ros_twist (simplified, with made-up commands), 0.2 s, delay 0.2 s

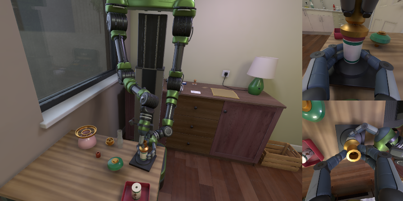R 553 82 887, -7 1 -100, -99 15 7, 22, tips 0 -20 144, 12 19 145, -12 19 146. L 548 83 801, 97 -18 -13, -18 -98 -2, 33, tips 0 24 144, 12 -26 146, -12 -26 146. Base. Camera 1175 178 1420, -91 -11 -41, -14 99 6

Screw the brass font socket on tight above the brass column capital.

right_twist: {linear: {x: -0.004, y: -0.001, z: 0.001}, angular: {x: 0.00, y: 0.01, z: -1.92}}
right_gripper: {position: 0.007}
right_thumb: {thumb_x: 0.000, thumb_y: 0.025, thumb_z: -0.026}
right_index: {index_x: 0.000, index_y: -0.027, index_z: -0.018}
right_middle: {middle_x: 0.000, middle_y: -0.025, middle_z: -0.018}
left_twist: {linear: {x: 0.000, y: 0.000, z: 0.000}, angular: {x: 0.00, y: 0.00, z: 0.00}}
left_gripper: {position: 0.018}
left_thumb: {thumb_x: 0.000, thumb_y: 0.000, thumb_z: 0.000}
left_index: {index_x: 0.000, index_y: 0.000, index_z: 0.000}
left_middle: {middle_x: 0.000, middle_y: 0.000, middle_z: 0.000}
cmd_vel: {linear: {x: 0.000, y: 0.000}, angular: {z: 0.00}}
